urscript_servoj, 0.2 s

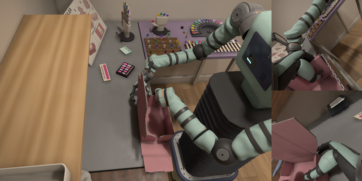R joints 17 21 -12 87 91 -58 59, 495 -98 70, -6 98 -20, 90 -3 -43, 70, tips 11 -2 105, 18 81 105, 4 81 105. L joints 45 13 -53 84 76 -69 -12, 409 -94 35, 5 -5 -100, -3 100 -6, 16, tips 14 -28 102, 18 -55 104, 3 -57 104. Torso joints 281. Base. Camera 625 475 837, -11 -62 -77, -99 11 5
servoj([0.2954, 0.3619, -0.2129, 1.5153, 1.5848, -1.0141, 1.0260]) # right
rq_move(34) # right
set_thumb([0.011, -0.002, 0.105]) # right
set_index([0.018, 0.081, 0.105]) # right
set_middle([0.004, 0.081, 0.105]) # right
servoj([0.7909, 0.2346, -0.9246, 1.4620, 1.3216, -1.1969, -0.2166]) # left
rq_move(204) # left
set_thumb([0.014, -0.028, 0.102]) # left
set_index([0.018, -0.055, 0.104]) # left
set_middle([0.003, -0.057, 0.104]) # left
set_torso([0.281])
set_base([0.000, 0.000, 0.0000])

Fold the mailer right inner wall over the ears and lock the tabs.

servoj([0.2991, 0.3618, -0.2116, 1.5092, 1.5882, -1.0148, 1.0221]) # right
rq_move(33) # right
set_thumb([0.012, -0.002, 0.105]) # right
servoj([0.7937, 0.2161, -0.9324, 1.4269, 1.3079, -1.1851, -0.2306]) # left
rq_move(251) # left
set_thumb([0.014, -0.043, 0.097]) # left
set_index([0.017, -0.045, 0.102]) # left
set_middle([0.004, -0.052, 0.103]) # left
set_base([0.000, 0.000, -0.0002])
